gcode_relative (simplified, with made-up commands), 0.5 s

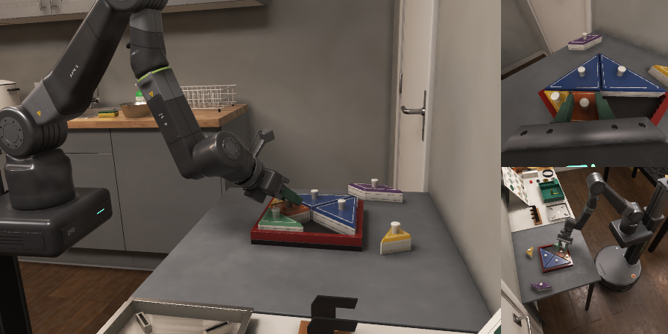R 661 41 68, 54 59 -59, 74 -67 0, 40. Base. Camera 770 -895 387, -20 95 -25, 98 19 -5

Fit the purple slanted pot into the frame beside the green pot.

G91 G1 X31.8 Y36.8 Z28.4 A-0.7 B4.9 C-12.3 S39.7
